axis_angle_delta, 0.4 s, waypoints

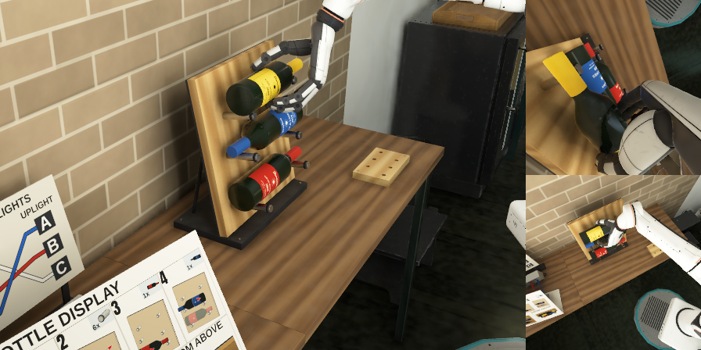R 789 -205 370, 92 -5 -40, -38 22 -90, 67, tips 23 24 177, 30 112 178, 6 113 179, -18 111 172, -39 106 155. Base. Camera 930 1244 897, -8 -88 -47, -100 8 2

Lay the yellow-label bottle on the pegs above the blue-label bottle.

position: 3.1 -2.0 -0.6; rotation: 0.47 -0.86 0.19 0.7; gripper: 5.2; thumb: -0.2 2.8 -0.5; index: -0.1 -2.1 -0.3; middle: 0.0 -1.5 -0.3; ring: 0.0 -0.5 -0.1; little: 0.0 0.0 0.0
base: 0.0 0.0 0.0
